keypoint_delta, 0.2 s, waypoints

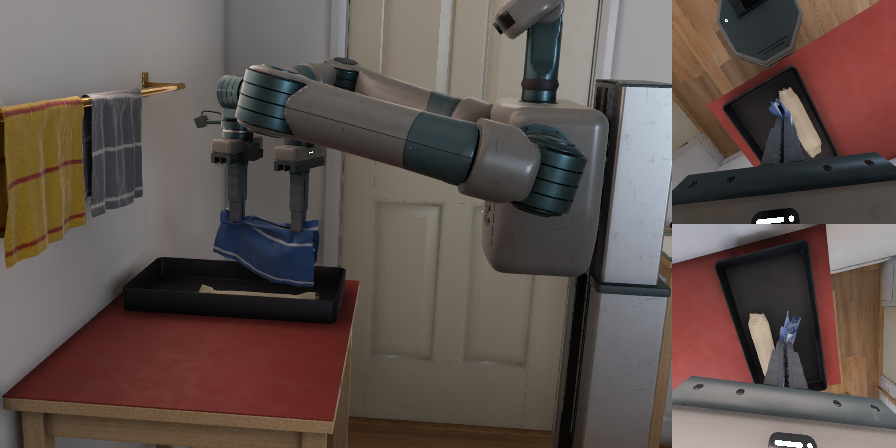R -198 357 1572, 0 100 0, 44 0 90, 4. L -65 358 1506, 0 100 -1, -43 -1 -90, 3. Base. Camera 539, 1 23 97, 100 -3 0

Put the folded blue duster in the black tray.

R486510545506499502493499497 L498509579501501496497500507 B500501500
